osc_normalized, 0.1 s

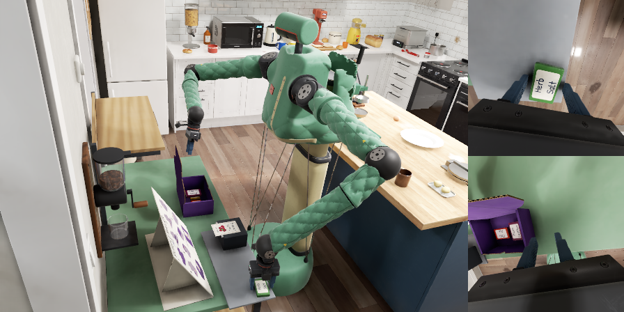R 591 -77 181, 22 20 -96, 0 -98 -21, 35. L 482 752 25, 0 0 -100, -99 16 0, 70. Base. Camera 970 1633 1194, -30 -81 -51, -95 32 6

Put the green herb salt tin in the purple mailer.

[0.000, 0.000, 0.000, 0.000, 0.000, 0.000, 0.37, -0.001, -0.003, -0.001, 0.000, 0.000, 0.000, 0.28, 0.000, 0.000, 0.000]
